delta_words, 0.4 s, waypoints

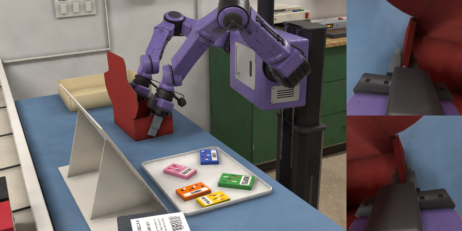R -202 573 1633, -44 87 -22, -44 0 90, 14. L -107 576 1446, -41 89 -22, -45 2 90, 18. Base. Camera 1481, -2 34 94, 100 5 0

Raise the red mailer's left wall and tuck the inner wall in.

R left 2 down 4 tipleft 1 close 3 L left 4 up 5 away 1 tipleft 3
